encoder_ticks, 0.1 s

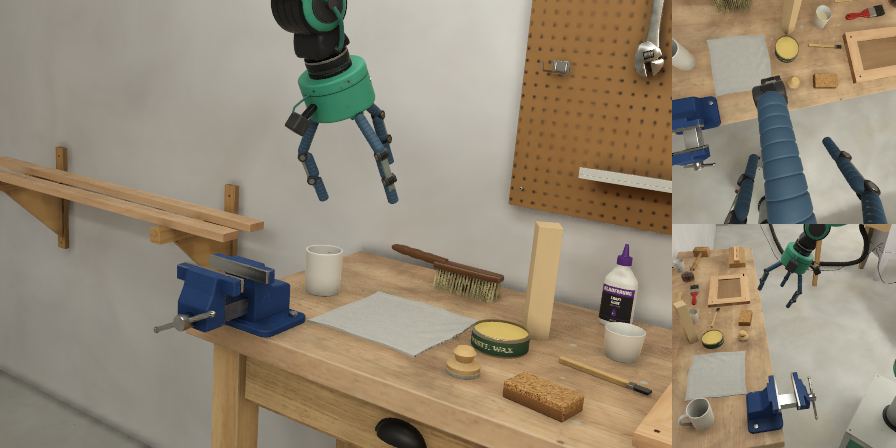R joints 61 -1 28 95 0 32 -49, 393 -654 326, 22 -39 -89, -24 -91 34, 128. Torso joints 148. Camera -767 -399 562, 95 -17 -24, -16 -99 6
2743,2034,2364,3129,2052,2410,1485,128,148

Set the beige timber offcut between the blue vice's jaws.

2737,2030,2396,3139,2044,2260,1543,128,148
